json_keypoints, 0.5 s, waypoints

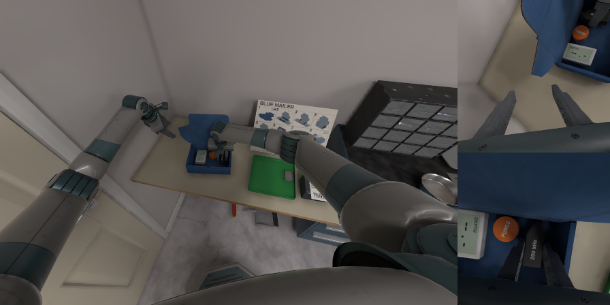R 725 -103 26, 17 -4 -99, -26 -97 0, 35. L 833 148 197, 40 -25 -88, -90 -26 -34, 72. Base. Head -12 50. Camera 134 -15 793, 62 -13 -77, -21 -98 0
{"right": {"points": [705.0, -98.1, 144.4, 732.1, -76.8, 26.2, 717.9, -130.0, 26.1]}, "left": {"points": [785.0, 178.7, 302.7, 791.6, 136.3, 181.6, 875.0, 160.2, 212.9]}, "base": [0.0, 0.0, 0.000], "head": [-0.209, 0.873]}

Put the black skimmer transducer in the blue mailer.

{"right": {"points": [705.5, -97.4, 137.1, 731.8, -80.8, 19.0, 720.1, -124.5, 19.0]}, "left": {"points": [784.9, 178.2, 303.2, 791.5, 135.9, 182.0, 874.9, 159.8, 213.3]}, "base": [-0.1, -0.1, 0.000]}
